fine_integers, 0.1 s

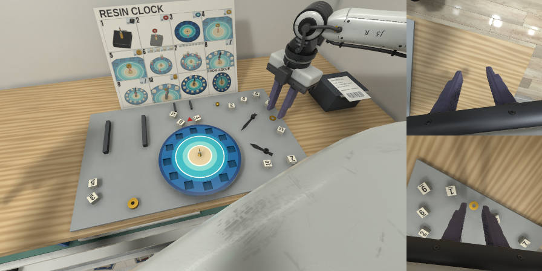R 385 -466 47, 0 0 -100, -100 -2 0, 33. L 505 316 127, 1 0 -100, -5 100 0, 50. Base. Head -32 52. Camera 134 -40 480, 52 -33 -79, -53 -85 0
38523,-46609,4689,-22449,21976,-8,3277,50486,31605,12738,-843,31352,-14,5022,0,0,0,-5569,9083

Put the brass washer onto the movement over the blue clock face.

38522,-46609,3889,-22451,21976,-8,3277,50482,31587,12727,-855,31348,-4,5022,-18,0,1,-5565,9083
